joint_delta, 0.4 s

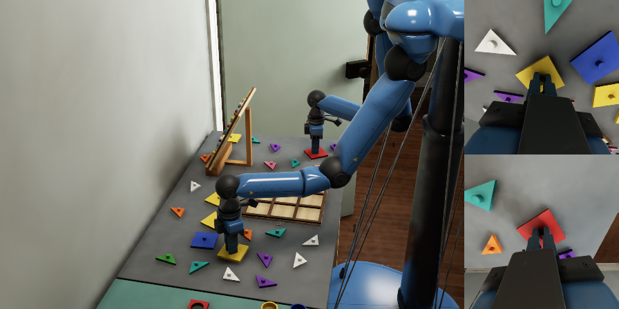R joints 24 -22 123 0 -101 -25, 278 -305 821, 0 0 -100, 1 -100 0, 10. L joints 15 24 72 0 -96 15, 566 344 828, 0 0 -100, 49 -87 0, 10. Torso joints 706. Base. Camera 408 1610 1858, 10 -87 -48, -100 -9 -4

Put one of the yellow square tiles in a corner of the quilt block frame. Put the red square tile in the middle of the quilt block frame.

R500500499500500500490 L480455625495420529490 B500500500
